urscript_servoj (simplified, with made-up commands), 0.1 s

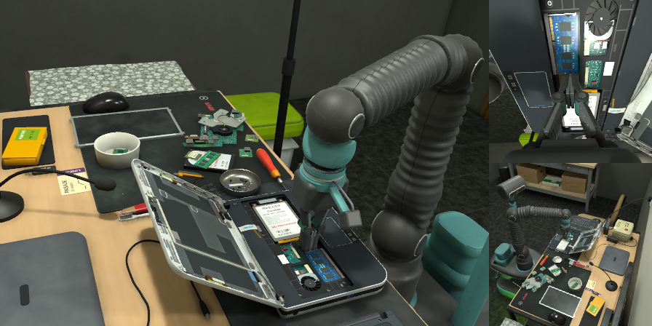R joints -22 -5 100 -1 86 -66, 417 141 38, 0 -3 -100, 100 -3 0, 0. Torso joints 136. Camera 804 662 575, -38 -76 -53, -91 40 8
servoj([-0.3924, -0.0943, 1.7522, -0.0244, 1.4960, -1.1479])
rq_move(255)
set_torso([0.136])

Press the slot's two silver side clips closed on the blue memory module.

servoj([-0.3938, -0.0970, 1.7246, -0.0164, 1.5197, -1.1478])
rq_move(141)
